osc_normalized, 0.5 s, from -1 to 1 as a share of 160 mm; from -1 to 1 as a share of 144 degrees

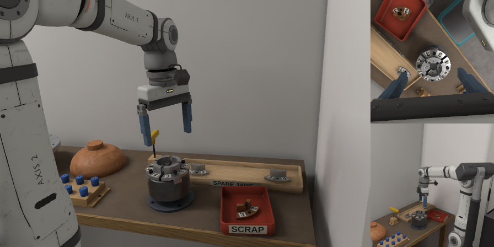R 416 -46 187, -1 -1 -100, -82 57 0, 102. Camera -198 -310 438, 89 32 -32, 31 -95 -8

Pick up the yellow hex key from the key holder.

[0.519, 0.396, 0.161, 0.001, -0.001, 0.132, -0.86]
